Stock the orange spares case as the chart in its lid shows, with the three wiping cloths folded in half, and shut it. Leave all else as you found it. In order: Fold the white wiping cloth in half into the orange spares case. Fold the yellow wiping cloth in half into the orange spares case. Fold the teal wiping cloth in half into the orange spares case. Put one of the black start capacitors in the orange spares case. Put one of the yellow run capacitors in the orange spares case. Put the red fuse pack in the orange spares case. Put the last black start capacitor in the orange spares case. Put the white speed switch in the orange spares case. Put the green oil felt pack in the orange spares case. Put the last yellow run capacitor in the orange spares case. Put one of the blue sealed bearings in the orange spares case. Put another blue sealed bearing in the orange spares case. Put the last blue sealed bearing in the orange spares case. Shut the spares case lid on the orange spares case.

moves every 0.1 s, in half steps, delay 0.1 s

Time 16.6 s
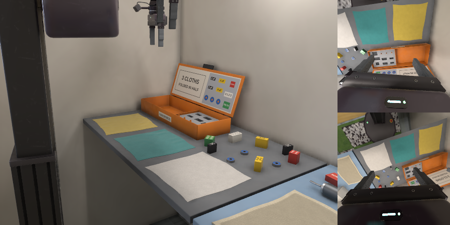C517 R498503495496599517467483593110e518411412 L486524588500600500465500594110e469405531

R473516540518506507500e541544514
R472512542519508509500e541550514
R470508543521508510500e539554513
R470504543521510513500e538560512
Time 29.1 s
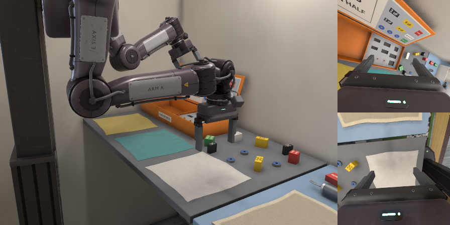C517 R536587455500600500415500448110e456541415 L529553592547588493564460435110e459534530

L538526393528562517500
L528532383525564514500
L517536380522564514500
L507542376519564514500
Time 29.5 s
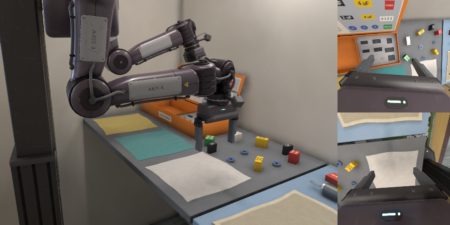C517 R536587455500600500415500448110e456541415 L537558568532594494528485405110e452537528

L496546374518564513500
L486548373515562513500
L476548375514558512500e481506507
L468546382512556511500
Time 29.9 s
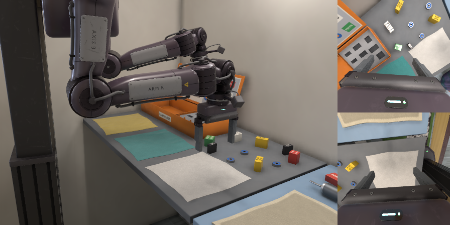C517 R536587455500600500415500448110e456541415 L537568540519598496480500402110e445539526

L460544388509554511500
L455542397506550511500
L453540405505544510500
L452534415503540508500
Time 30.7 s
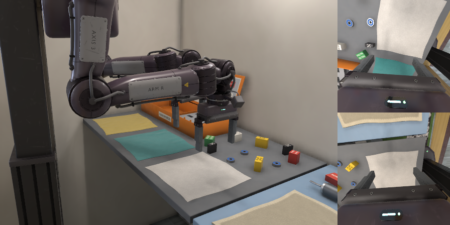C517 R536587455500600500415500448110e456541415 L518584498503600500421502438110e434541526

L477512475500514503500
L486506485
L494502495500502500500
L498502499
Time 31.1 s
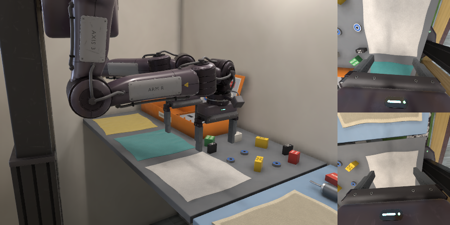C517 R536587455500600500415500448110e456541415 L513587492500600500415500447110e433541525

hold
hold
R499516502500500500460 L497516500500500500460
R499532502500500500460 L497532500500500500460
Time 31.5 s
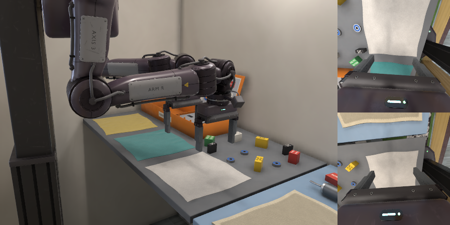C517 R536587455500600500415500448110e456541415 L513587492500600500415500448110e433541525

R500544503501498498460 L500546500500498500460
R500554503 L502554501
R500560503498498499460 L500558500
R502560504498498499470 L499560502500498500460
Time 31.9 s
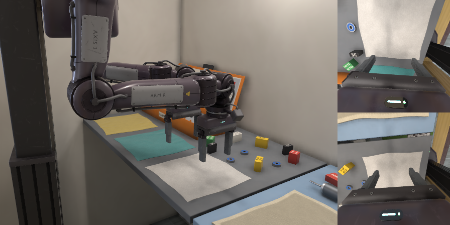C517 R536599455500600500415500447070e459541410 L513599492500600500415500447089e430541519

R502558504 L499560502498498499466
R500556506 L499558502
R499552504 L499552502500498500500
R497546503 L499544502
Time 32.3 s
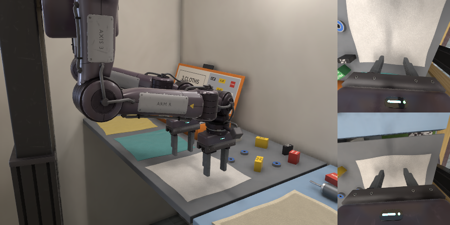C517 R536610456500600500416500446055e463541408 L513610492500600500416499446055e429541513

R500534503501498498500 L499534502
R500524503 L499526502
R499512502500500500500
R497504500
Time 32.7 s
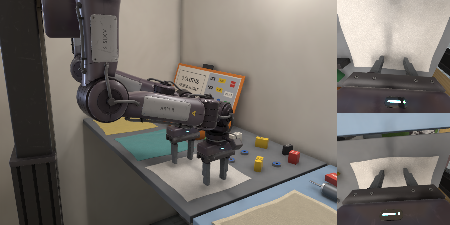C517 R537617456500600500416500446055e465541407 L513617492499600500416499446055e430541509

L499502502
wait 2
R499502502
R499502504 L499502502
L499502504
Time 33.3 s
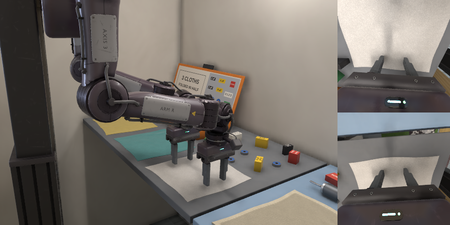C517 R537617456500600500416500446055e465541407 L513617492499600500416499446055e430541509

R497502503
L499502502
hold
hold
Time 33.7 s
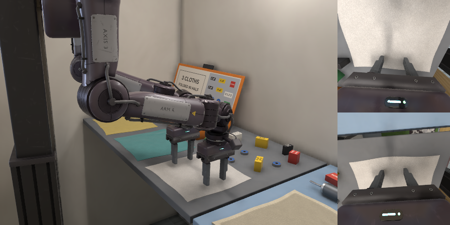C517 R537617457500600500416500446055e466541407 L513617492499600500416499446055e430541509

R499502502
R499504502 L500506500
R499506502 L500508500
L499508502
L499508502
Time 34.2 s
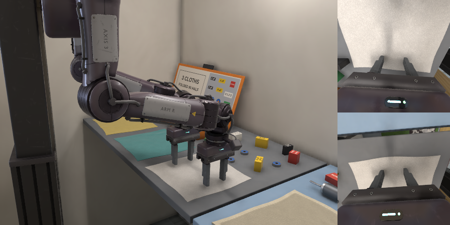C517 R537617457500600500416500446055e466541407 L514618492499600500416499446055e430541509

R499504502 L497508500
L498508499
R499504502 L498508499
L500506500
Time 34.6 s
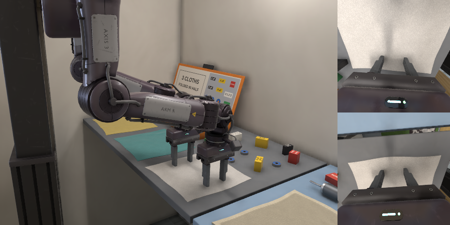C517 R537618457500600500416500446055e466541407 L513619492499600500416499445055e430541508

R498504499 L499508502
R500506500
hold
hold
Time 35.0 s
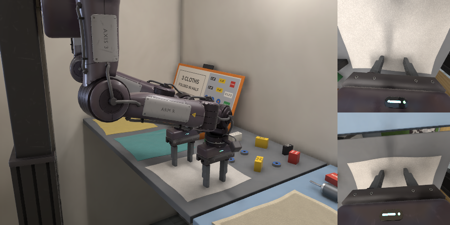C517 R537618457500600500416500446055e466541407 L513619492500600500416500445055e430540508

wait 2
R497504500
R497506500
R499506502
R499506502
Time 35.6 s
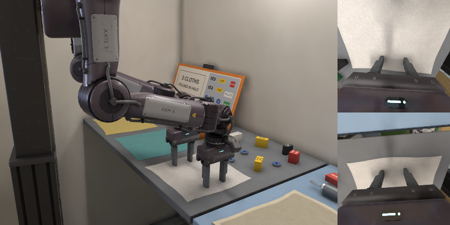C517 R537619457500600500416500446054e467541407 L513619492500600500416500445055e430541508

R499508502
hold
hold
R499506502
hold
hold
R499506502500500500492 L499508502500500500492
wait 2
R499508502
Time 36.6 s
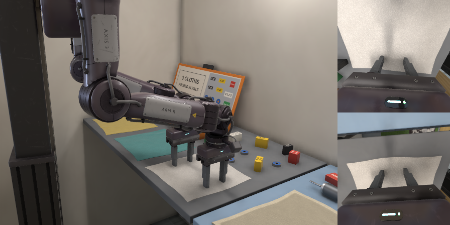C517 R537619457500600500416500446055e467541407 L513619492500600500416500445055e430541508

hold
R499506502500500500492 L497508500500500500492
hold
R497508500501500498492 L497508500500500500492
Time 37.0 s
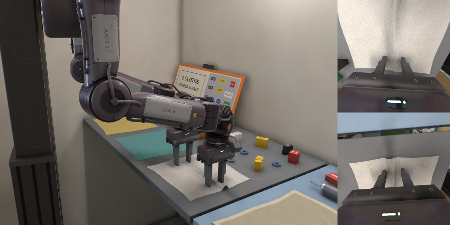C517 R537619457500600500416500446040e467541407 L514619492500600500416500445040e431540508

hold
R497506500500500500492 L497508500499500502492
hold
R502508501500500500492 L499508502500500500492
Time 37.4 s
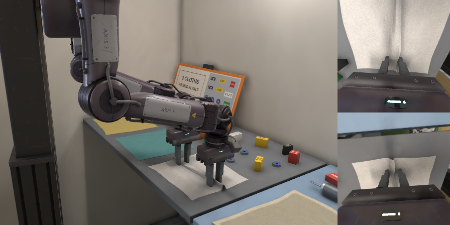C517 R536619457500600500416500446025e467541407 L514619492500600499416499445025e431540508

hold
R497508500500500500493 L496508502500500500492
hold
R498508499500500500496 L497508500500500500495
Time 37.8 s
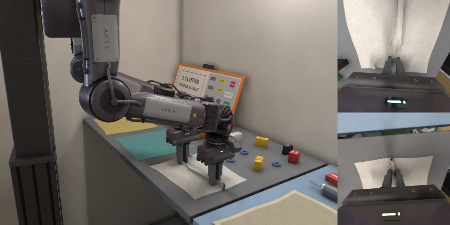C517 R537619457500600500416500446011e467541407 L514619492500600500416500445012e430540508

hold
R497508500500500500497 L499508502500500500497
hold
L499508502500500500497
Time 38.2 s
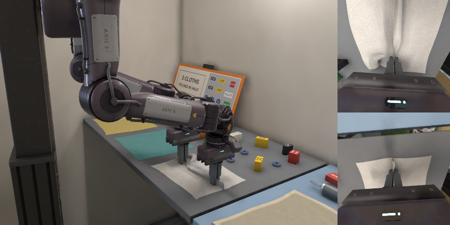C517 R537619457500600500416500446002e467541407 L514619492500600500416500445003e430540508

hold
R498510499
hold
hold
R497508497
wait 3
R497510500
L499506502
hold
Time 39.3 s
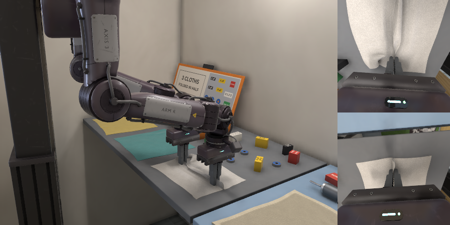C517 R537619457500600500416500446002e467541407 L514619492500600500416500445002e430540508

R497508497 L499508502
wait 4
R497498497 L499498502
R497488497 L499486502
R498472499 L497472500
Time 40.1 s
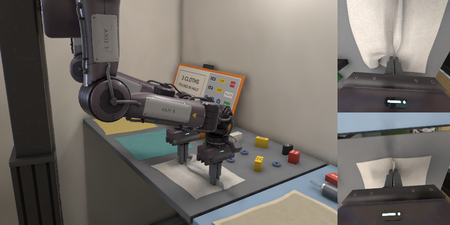C517 R537619457500600500416500446002e466541407 L514618492500600500416500445002e430541508

R497462500 L496464502
R497458500 L495460503502500501500
R497460500 L497460503
R500462500 L499462502
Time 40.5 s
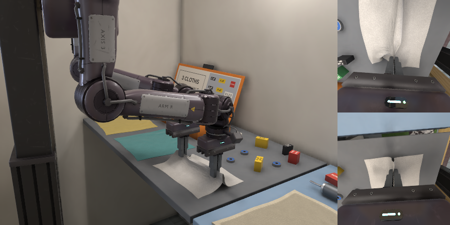C517 R536611457500600500416500446002e463541408 L513610492500600500416500445002e429541512

R501460498 L499462502
R500460500 L500462503
R498462499 L499460502
R498462499 L497462503
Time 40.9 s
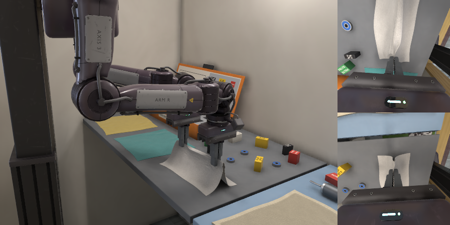C517 R537601457500600500416500446002e461541410 L514601492500600500416500445002e430541517

R500460500498500499500 L500462503501502498500
R502460501500500497500 L502460504503502497500
R505460504501500496500 L505460507504500495500
R506460505502500494500 L508460507504500495500
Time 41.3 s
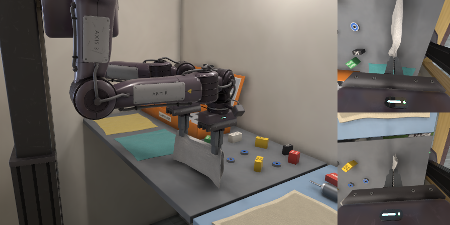C517 R537592457501600500416501446002e458541413 L514592493501600501416501446002e432541523

R509460505502502494500 L509460508503500497500
R510462506504502495500 L511462509503500497500
R512464508504500495500 L515466510504502495500
R515466510504500493500 L518468513507502492500
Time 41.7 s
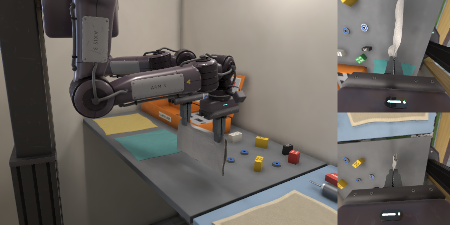C517 R539583458504600503416505446002e457541416 L516582494504600503416505446002e436540529

R518468513504502490500 L519470514506502490500
R521470516506502490500 L524472515506502490500
R527472515506502490500 L527474518505500491500
R528478517505500491500 L528478519505500491500
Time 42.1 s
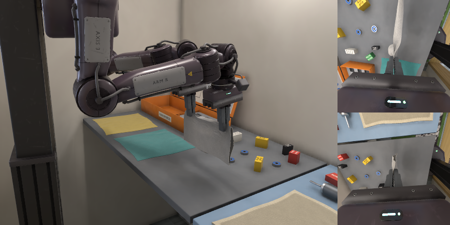C517 R543575461511599507416513447002e459541418 L521575497511599507416513448002e441539534

R525482517505500491500 L525482517505502491500
R519488514504502493500 L519488514505502494500
R513492509 L513492509
R505498504501500498500 L505498504501500498500
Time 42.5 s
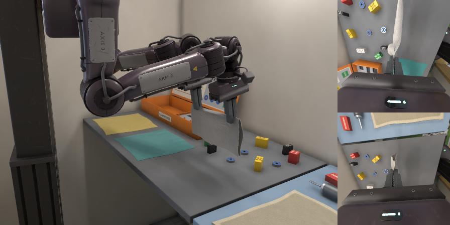C517 R549571464517598510416519449002e463541420 L527571500516598510416519449002e444537537

R500500500 L502500501
hold
hold
hold
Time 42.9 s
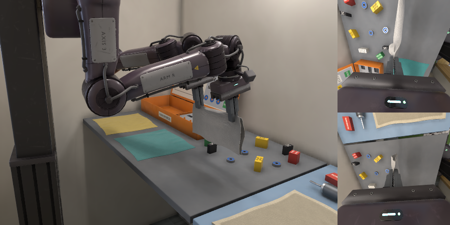C517 R550570465517598511416520449002e463541420 L528570501517598511416520449002e445537537

hold
L497502500 B501502501
B503509507
B506520517
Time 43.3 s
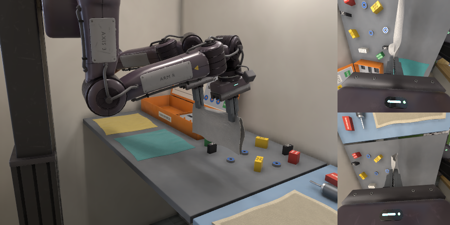C517 R550570465517598511416520449002e463541421 L528570501517598511416520449002e445537537

R496502507498500499500 B510532528
R497500513 L495504514498500499500 B513542536
B515550542
L497502503 B516556547
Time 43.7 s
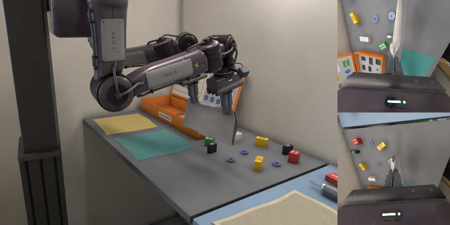C517 R548570493516598512422520441002e467541444 L522570527516598513422520441002e433537558

B516558549
B516558549
B515555547
B514550543
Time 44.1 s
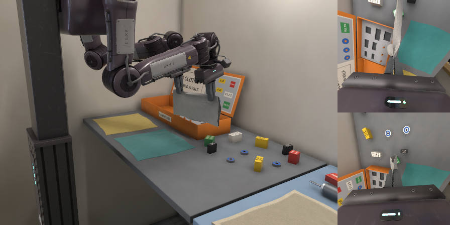C517 R540570532515598514430520431002e466541468 L510570562514598514430520432002e421537578

B512542536
B510533528
B507522519
B504510509
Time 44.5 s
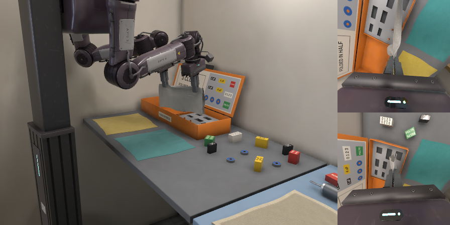C517 R528570565513598515439520424002e463541492 L495570591513598516438520424002e405537596

hold
hold
hold
hold
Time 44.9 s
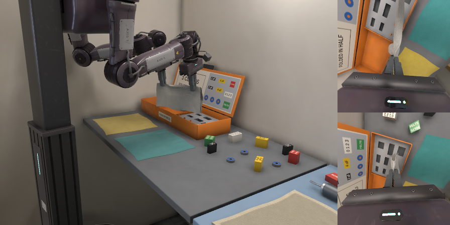C517 R527570568513598516440520423002e462541496 L494570594512598516439520423002e404537599

hold
hold
hold
hold
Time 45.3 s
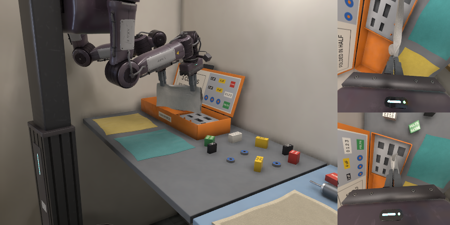C517 R527570568513598516440520423002e462541496 L494570594512598516439520423002e403537599

hold
hold
hold
hold
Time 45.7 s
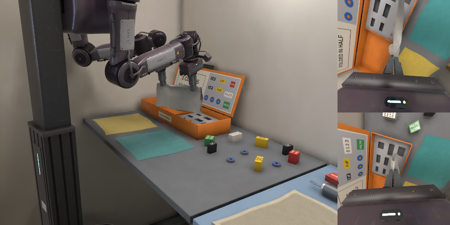C517 R527570568513598516440520423002e462541496 L494570594512598516439520423002e403537599

hold
hold
hold
hold
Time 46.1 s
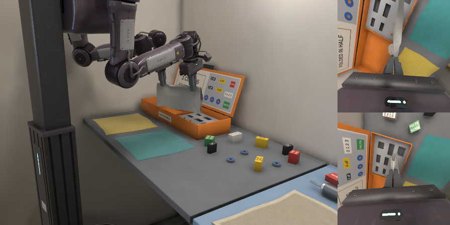C517 R527570568513598516440520423002e462541496 L494570594512598516439520423002e403537599

hold
hold
R496502510501502498500 L499502510501502498500
R497500521501504498500 L500500524501504498500
R498500530501506498500 L502500537501506498500
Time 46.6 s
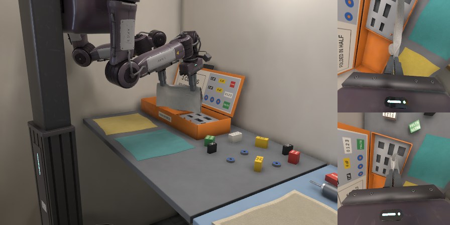C517 R527570570513598516439521424002e464541496 L494570596513598517439521424002e403537598

R496500539503508497500 L504500544503506497500
R496500541503510497500 L503500548503508497500
R496498541504510498500 L503500548503508497500
R494498543505508497500 L503500545504508498500
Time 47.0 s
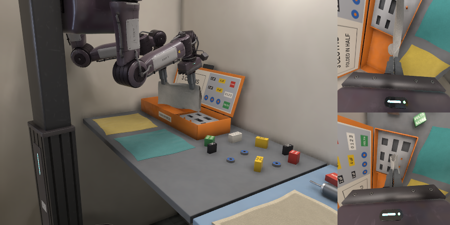C517 R527570577516597516435523427002e469541497 L495570605515597517435523427002e402538597

R496500541504508495500 L502500547505508497500
R494500540503508497500 L503500548504508495500
R494500540503508500500 L505500546503508497500
R494502540504506498500 L502500547501506498500
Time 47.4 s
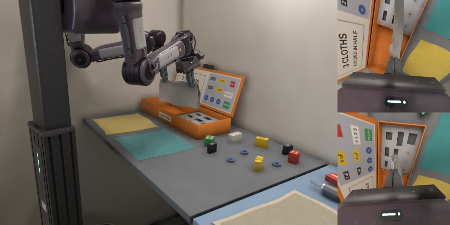C517 R526569587519597518431526433002e476541499 L496569615518597518431526432002e401539594

R494502543503506497500 L502502547503506497500
R494500540501508498500 L502502547503506497500
R494500540501508498500 L502500547503506497500
R493500542503506497500 L502500547503506497500
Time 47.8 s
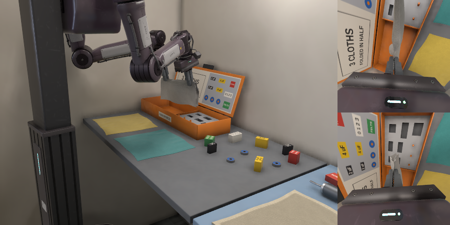C517 R525569596521596518427527437002e482539504 L497569626521596518428528436002e403539591

R493500542503506497500 L502500547503508497500
R494502540504506498500 L503500545501508498500
R496502539504506498500 L503500545501506498500
R497500540503506497500 L503502545503506497500
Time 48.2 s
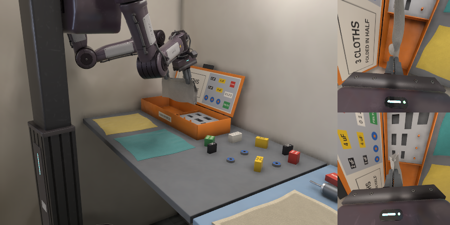C517 R524569606523595518425530441002e486536510 L498569637523596518425529440002e407539589

R496502541501508498500 L505502546503506497500
R495504546501506498500 L505502549504506498500
R495506549503506497500 L505504555503506497500
R499508547503506497500 L505506555503506497500
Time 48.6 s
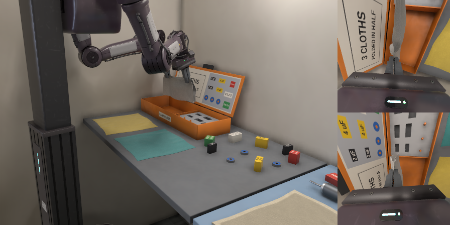C517 R524570616526595518423531445002e490533518 L499569648525595518423531444002e412538588

R499510544501506498500 L506508553503506497500
R498512536501506498500 L507510546503506497500
R500514527503506497500 L507512538501506498500
R504518514 L506516527501504498500
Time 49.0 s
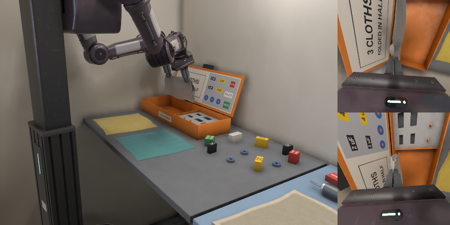C517 R524572626528594517420533449002e492528527 L501571660528594518421533448002e419535590

R505522507 L507520514501504498500
R504532501 L505530507
R504540501 L505538504
R503542500 L503544503
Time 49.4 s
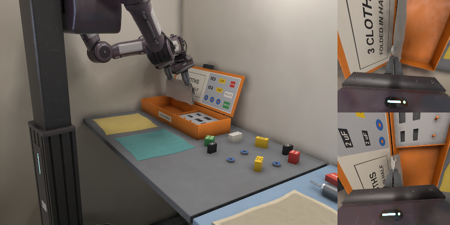C517 R525577629529594518420534451002e492526529 L502576664529594517420534451002e422534591

R503540500 L502544501
R501532498 L500536500
R500522497 L500524500
L498512499
